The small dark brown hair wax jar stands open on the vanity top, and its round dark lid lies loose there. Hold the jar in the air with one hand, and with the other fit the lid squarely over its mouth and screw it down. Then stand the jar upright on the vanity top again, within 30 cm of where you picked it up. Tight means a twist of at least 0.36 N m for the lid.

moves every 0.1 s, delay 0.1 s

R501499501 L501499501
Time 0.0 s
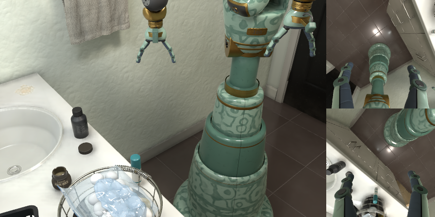C535 R500605459500600500600500499083t500451596i500549597e474518496 L574580417500600500400500501083t500550596i500451597e635545433

R501502501 L501502501
R501508501e498513501 L501508501e499513499
R501516501e498522503 L501516501e499524498
R501522501e496530503 L501523501e499529498
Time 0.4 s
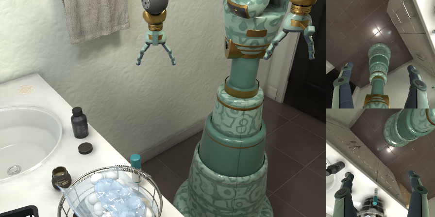C535 R500608459500600500600500499083t500450596i500549597e473520496 L574583417500600500400500501083t500550596i500451597e634547433

R500526501e492536502 L501526501e500530498
R500523501e494530501 L501522501e500525498
R501519501501500500500e498523499 L502518502e500521498
R501519501e500522497 L502518502e500522498
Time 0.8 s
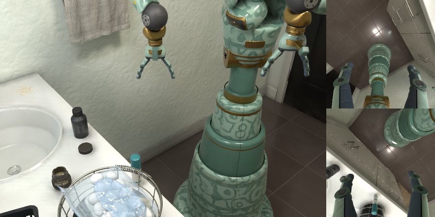C535 R499619459500600501600500499083t500450596i500549597e471533497 L574594417500600500400500501083t500550596i500451597e634559432

R501520500501500500500e500522496 L501519501e499523498
R501520501e500521496 L501518501e499523498
R501516501e501517498 L501514501e499521498
R501507501e502509500 Le499514498
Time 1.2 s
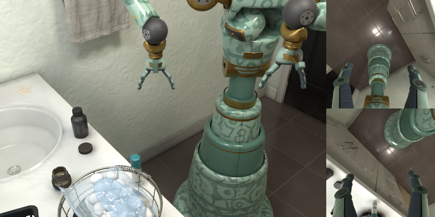C535 R500629458500600502600500499083t500450596i500549597e472543496 L574603417500600500400500501083t500550596i500451597e634571431

Re502503500
L501499502
hold
hold
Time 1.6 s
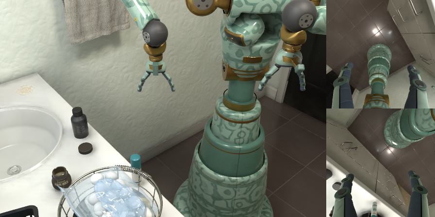C535 R500629458500600502600500499083t500450596i500549597e472543496 L574603417500600500400500501083t500550596i500451597e634572431

R495501497t500502500i500497500 L499501501499502502500
R487503493498499500500t500512500i500488500 L496502501498504504500
R476505486496499501500 L492504501497507507500
R466507479494499501500t500511500i500489500 L489506502496510510500
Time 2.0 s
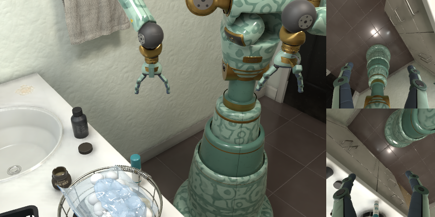C535 R495630456500600500600500500075t500457597i500542597e472544496 L572603417496600498400496505083t500550596i500451597e634573431

R461509475493498500500t500507499i500497499 L487508502496512511500
R459509474493498500500t500505500i500496500 L486508502495512512500
R459509474493498501500t500501500i500499500 L486508502495512512500
R459508474493498501500t500506501i500481499 L486508502495512512500
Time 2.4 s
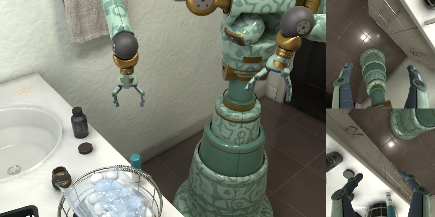C535 R476635443500599489600500503058t500466597i500535597e469551496 L565607418476597494406479526083t500550596i500451597e636579432

R459508473493499501500t500498500i500497500 L486508501495512512500
R460508472493500501500t500506500i500488499 L486508501495513512500
R464507469492503501500t500499499i500506500 L486508501495513512500
R468505465491507501500 L486508502495512512500
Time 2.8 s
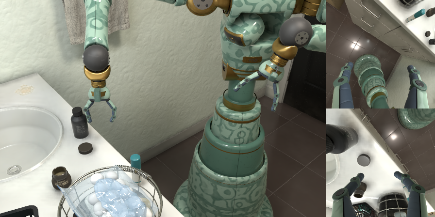C535 R460638431499598480600501503046t500469597i500526597e467561495 L559611418460592493416467543083t500550596i500451597e636584432

R471504461490510501500i500507500 L487508502495512512500
R473504460489513501500 L486508501495512512500
R474504461490513501500 L486508501495512511500
R477503463491512501500 L488507501496511511500
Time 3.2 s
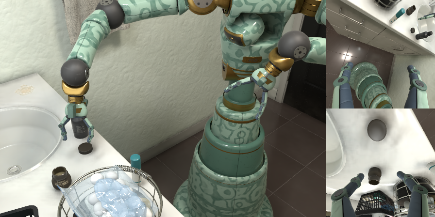C535 R446640412493593465599501484053t500468596i500532597e468589486 L551615418442581496434456561083t500550596i500451597e636592434

R485502472493509501500 L491505501497508508500
R492501483496506500500 L495503501498505505500
R496499493 L498501502499503503500
hold
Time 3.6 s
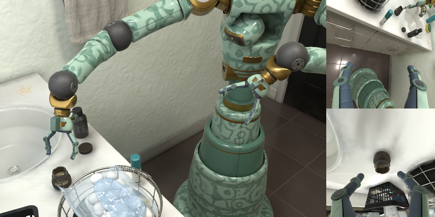C535 R441641403490591459597500475053t500468596i500532597e472595478 L548616418435576499444453568083t500550596i500451597e636595435

R501499501499500501500
hold
hold
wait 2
R501498503
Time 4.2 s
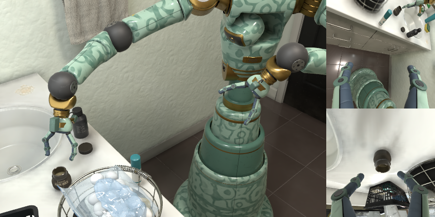C535 R440641402489590459597500475053t500468596i500532597e472595477 L548616418435576499444453568083t500550596i500451597e636595435

R501497503 L502499502
hold
R502498502 L501499502
hold
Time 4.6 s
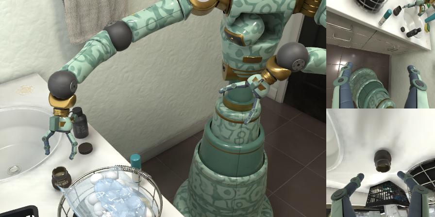C535 R440641403489590459597500475053t500468596i500532597e472595478 L548616418435576499444453568083t500550596i500451597e636595435

hold
R502504497
R502511493
R501517490
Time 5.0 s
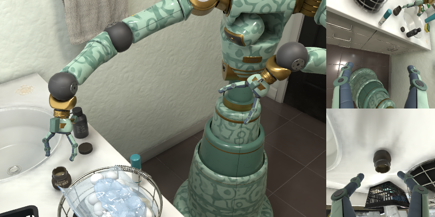C535 R441642402489590459597500475053t500468596i500532597e473596477 L548616418435576499444453568083t500550596i500451597e636595435

R501519489499500500500
R501516491
R501510496
R501503499
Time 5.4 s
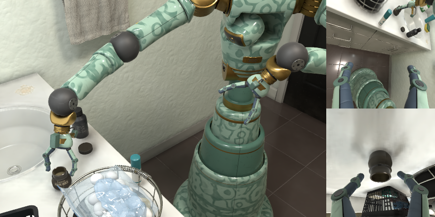C535 R440651397490590458597500475053t500468596i500532597e478600468 L548616418435576499444453568083t500550596i500451597e636595435

R501500501
hold
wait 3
R502498502
hold
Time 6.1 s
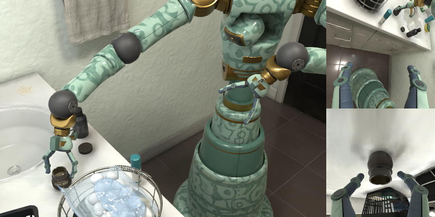C535 R440651397489590458597500475053t500468596i500532597e479600467 L548616418435576499444453568083t500550596i500451597e636595435

R502498502
hold
hold
Rt500507500i500494500
Rt500513500i500488500
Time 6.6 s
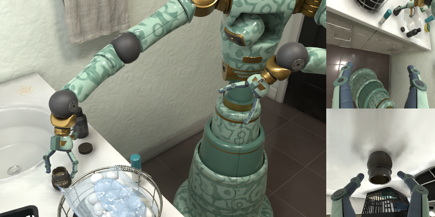C535 R441651397489590458597500475052t500469596i500531597e478600468 L548616418435576499444453568083t500550596i500451597e636595435

Ri500488500
hold
Rt500510498i500484496
Rt500524490i500466483
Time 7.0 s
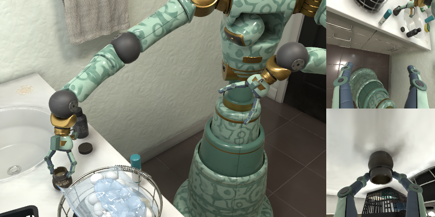C535 R441651397489590458597500475032t500479596i500522597e478600468 L548616418435576499444453568083t500550596i500451597e636595435

Rt500534478i500457464
Rt500534476i500458463
Rt500533479i500459467
R502494502t500530483i500460471 L499500501499502501500
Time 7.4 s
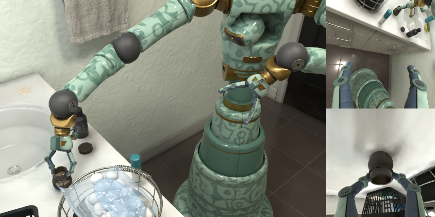C535 R441651397489590458597500475026t500482595i500519596e478600468 L548616418435576499444453568083t500550596i500451597e636595435

R502489504t500528485i500460473 L496502501498504504500
R503482506t500527485i500461474 L491505501497507507500
R506477508t500527486i500462475 L487507501495510510500
R513477510500499500500t500526487i500462476 L484508501494511512500
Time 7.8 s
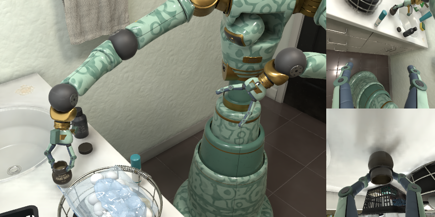C535 R441646398489590458597500475026t500482595i500520596e476599471 L545618418429571502454451574083t500550596i500451597e635597436

R521480511500498500500 L483509501492509512500
R529485512500497500500i500463477 L481510501489505512500
R535488513500497500500t500525487 L480510502487501512500
R539489513500496500500 L479510503486499512500
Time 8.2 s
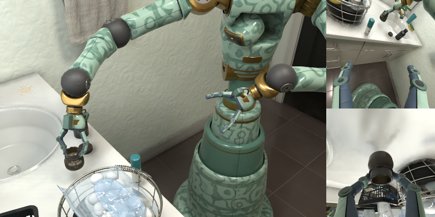C535 R451639402490590458598500478027t500482595i500520596e471594481 L536622418418557501470456585083t500550596i500451597e631604438

R539490513500496500500t500525488i500464478 L479511502486498512500
R539490513500496500500 L479511502486498513500
R539490513500496500500 L479511503485499513500
R538490513500496500500 L479511503485499512500
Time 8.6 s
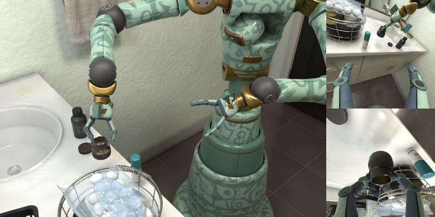C535 R467635408493590458599500484027t500482595i500520596e467587488 L526627418409540489476470592083t500550596i500451597e626613442

R538490513500497500500 L479511502486498512500
R538490513500497500500 L479511502486498512500
R537490513500496500500 L479511502486498512500
R536490512500496500500 L479511502486498512500
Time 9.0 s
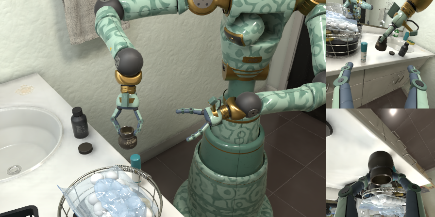C535 R486630413495590457599500490027t500482595i500520596e466581490 L515632419404517479477488597083t500550596i500451597e617620448

R534491511500497500500 L481510502487499511500
R526493509500498500500 L486506502490499508500
R517495506500498500500 L492503501494499505500
L497501502497500503500
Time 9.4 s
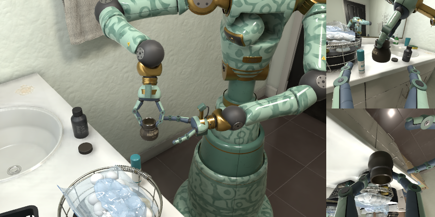C535 R497628417497590457600500493027t500482595i500520596e466583490 L509636419403502476476500597083t500550596i500451597e609620448

hold
R501499501
hold
L499499500t500496500i500506500
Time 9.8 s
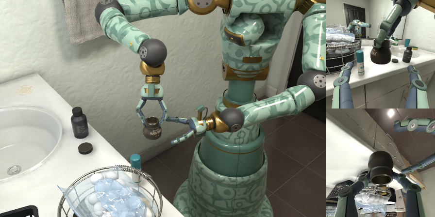C535 R497627417497590457600500494027t500482595i500520596e467583489 L508636419403500477477500597083t500550596i500451597e609619448

L490497499501499500500t500488500i500512500
L481496497502499501500t500488500i500512500
L480497497t500490500i500511500
L483497497t500493500i500511500
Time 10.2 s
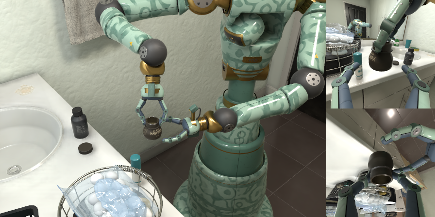C535 R497627417497590457600500494027t500482595i500520596e467583489 L503635418403500476476498597066t500539597i500462597e604618447

L490497499t500494500i500511500
Lt500495500i500511500
L500499502501500500500t500495500i500506500
Lt500494500i500505500
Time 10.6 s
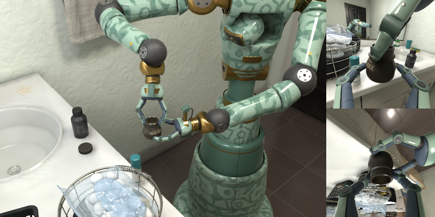C535 R497627417497590457600500494027t500482595i500520596e467583489 L499635417403500476476498597047t500532597i500474597e598615447

Lt500493500i500502500
L501498501t500492500i500500499
Lt500488498i500524493
Lt500474491i500542476
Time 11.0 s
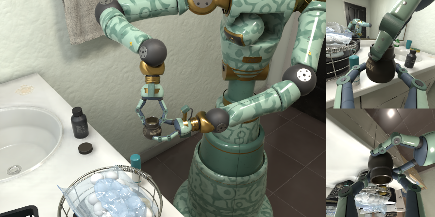C535 R497627417497590457600500494027t500482595i500520596e467583489 L498635417403500476476498597041t500527597i500474597e597615447

Lt500464481i500548460
Li500546461
Lt500462478i500546460
Lt500463480i500546462
Lt500464481i500546464
L502498502t500465482i500545466
Lt500466483i500545467
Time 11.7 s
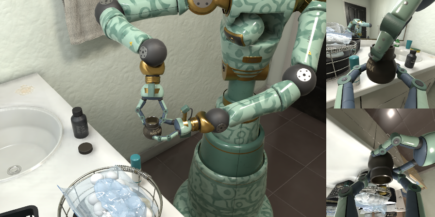C535 R497627417497590457600500494027t500482595i500520596e467583489 L498635417403500476476498597038t500526596i500477596e597615447

hold
Lt500466484i500545468
hold
Rt500513496i500479493
Rt500499500i500499500
R501500501500499500500t500498500i500502500 Lt500467485i500544469
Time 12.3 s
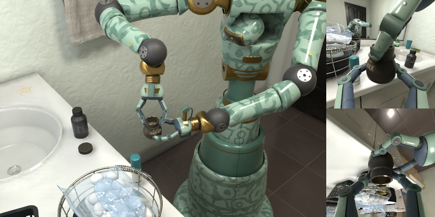C535 R497627417497590457600500494028t500481596i500520597e467583489 L498635417403500476476497597038t500526596i500477596e597615447

Rt500496500i500504500
R501497501t500490500i500509500
R501492501t500487500i500512500
R498486502t500491501i500509500
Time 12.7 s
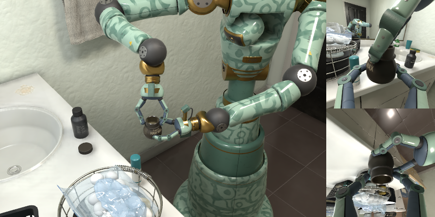C535 R497627417498590457600500494040t500475596i500526597e467583489 L499634417403500476476498597038t500526596i500477596e598615447

R493481504502502499500i500504500
R482482506505506498500
R469489508507509498500
R461499510509511497500
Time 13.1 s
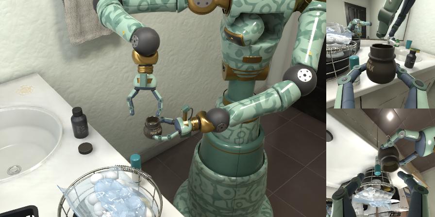C535 R491620418497592462599499489053t500468597i500532597e466576491 L499634417403500476476498597038t500526596i500477596e598615447

R459509510510513497500
R459518510510513497500 L501499501499500500500
R461527510510512496500 L501499501498500500500
R462532510510512496500 L501499502497500501500
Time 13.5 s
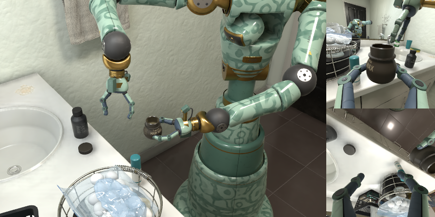C535 R471628423497598479595496468053t500468597i500532597e466569493 L499635417403500476476499597038t500526596i500477596e597615447

R462533510510512497500 L501499502496499501500
R463533510510512498500
R465532509509511497500
R471526508508509497500 L502498501
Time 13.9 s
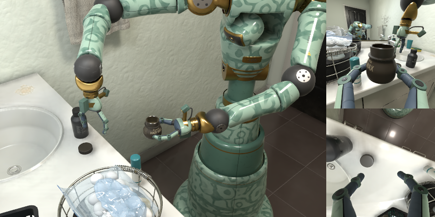C535 R456641426498600492588498453053t500468597i500532597e466579491 L498635417403498475475502597038t500526596i500477596e597616448

R481517507506507499500
R490509505503504500500
hold
hold
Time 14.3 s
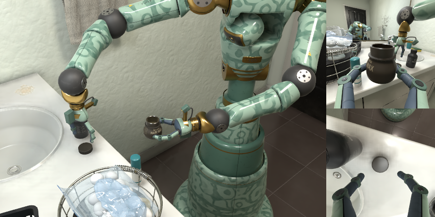C535 R449648428501600500584499446053t500468597i500532597e468589487 L499634417403498475475502597038t500526596i500477596e598616448

R501499501
hold
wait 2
R502505502
R502512502500501500500
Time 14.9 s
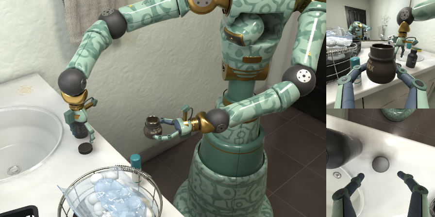C535 R449648428500600499584499446053t500468597i500532597e468590487 L499634417403498475475502597038t500526596i500477596e597616448

R502518502e503509493
R502521501501501501500e505511492
R502516501e505512494 L501499501499500500500
R502510501500500500500
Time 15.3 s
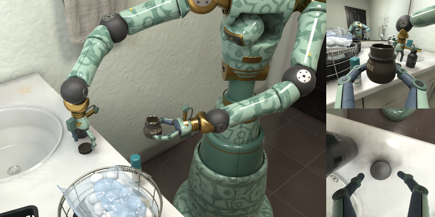C535 R449656428500600500583500445053t500468597i500532597e469593485 L499634417403498475475502597038t500526596i500477596e598616448

R501504502
hold
hold
hold
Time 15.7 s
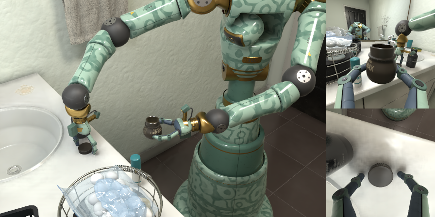C535 R449659428500600500583500445053t500468597i500532597e470595485 L498635417403498475475503597038t500526596i500477596e597616448

Rt500511500i500489500
Rt500510499i500484499
Rt500503500i500496500
Rt500504500i500496500
Rt500515497i500482495
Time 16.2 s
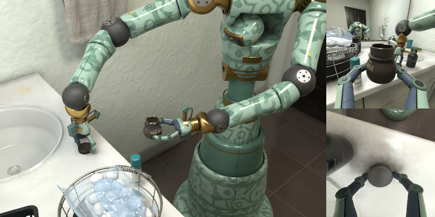C535 R449659428500600500583500445038t500475597i500524597e470595485 L498635417403498475475503597038t500526596i500477596e597616448

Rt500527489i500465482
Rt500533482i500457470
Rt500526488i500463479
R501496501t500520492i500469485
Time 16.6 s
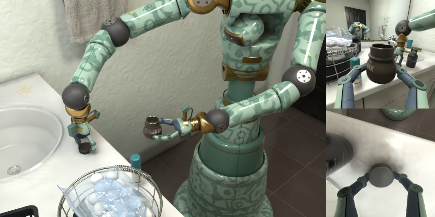C535 R449659428500600500583500445032t500480596i500522596e470595485 L498635417403498475475503597038t500526596i500477596e597616448

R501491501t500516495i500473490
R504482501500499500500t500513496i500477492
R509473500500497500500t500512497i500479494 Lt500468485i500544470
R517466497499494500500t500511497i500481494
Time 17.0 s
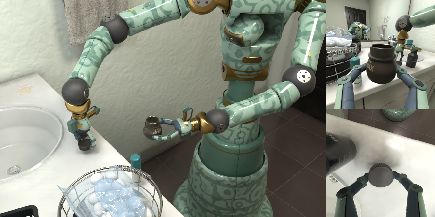C535 R450652428500600500584500446033t500478596i500522597e469591486 L498635417403498475475503597038t500526596i500477596e597616448

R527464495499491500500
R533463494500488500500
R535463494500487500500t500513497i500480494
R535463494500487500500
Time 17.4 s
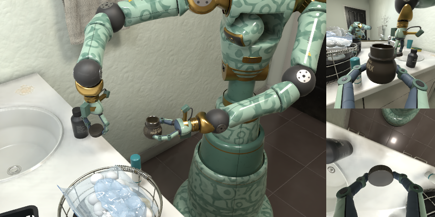C535 R463636425500600500592500461033t500478596i500522596e467584488 L499635417403498475475503597038t500526596i500477596e597616448

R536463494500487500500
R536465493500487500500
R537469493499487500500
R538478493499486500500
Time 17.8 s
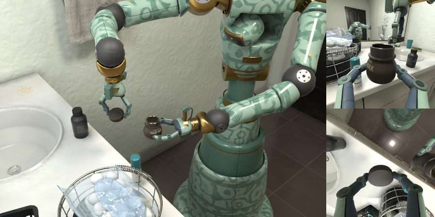C535 R477623422500600500597500477033t500478596i500522596e467584485 L498635417403498475475503597038t500526596i500477596e597616448

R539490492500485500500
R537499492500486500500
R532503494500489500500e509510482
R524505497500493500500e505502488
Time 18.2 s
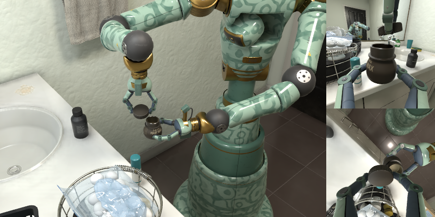C535 R494620418500600500600500500033t500478596i500522596e472591476 L499635417403498475475503597038t500526596i500477596e597616448

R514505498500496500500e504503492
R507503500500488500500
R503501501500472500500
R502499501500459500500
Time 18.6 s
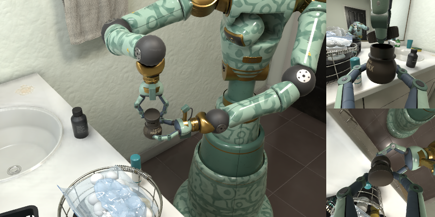C535 R498622417500600500597500523033t500478596i500522596e472592474 L498635417403498475475503597038t500526596i500477596e597616448

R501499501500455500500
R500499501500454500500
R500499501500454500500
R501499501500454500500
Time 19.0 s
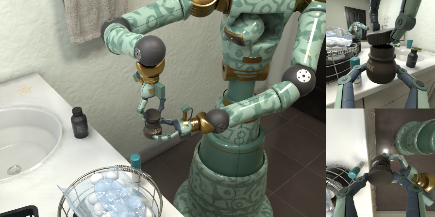C535 R498622417500600500561500579033t500478596i500522596e472591474 L498635417403498475475503597038t500526596i500477596e597616448

R501499501500454500500
R501499501500454500500
R501499502500455500500
R501499502500465500500
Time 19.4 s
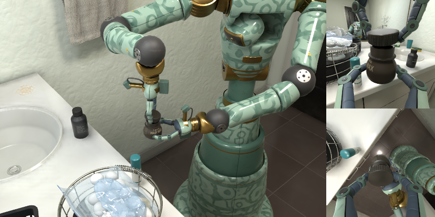C535 R498622417500600500506500600033t500478596i500522596e472590474 L498635417403498475475503597038t500526596i500477596e597616448

R501499501500482500500
hold
hold
hold
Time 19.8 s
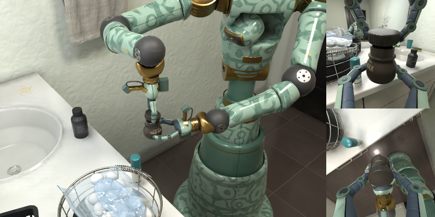C535 R497622417500600501482499598033t500478596i500522596e472590474 L498635417403498475475503597038t500526596i500477596e597616448

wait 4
R501500501500501496500
R500500501501501491500
R499500501501501489500
R499501501502501488500
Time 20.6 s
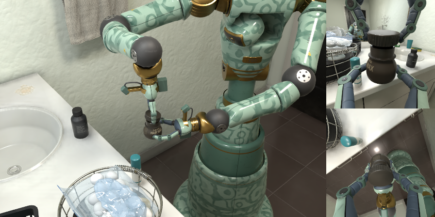C535 R497622417507600501483500599033t500478596i500522596e472590475 L499635417403498475475503597038t500526596i500477596e597616448

R500501500502501488500
R500501501501500490500
R501500501500500494500
hold
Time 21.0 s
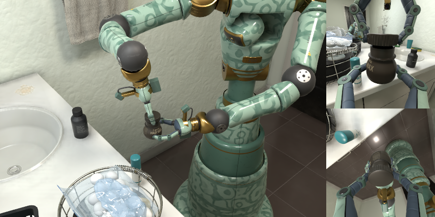C535 R497623417524597504484500599033t500478596i500522596e471590476 L498635417403498475475503597038t500526596i500477596e597616448

R501499501
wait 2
R501500501500500501500
R501501501
R501502502
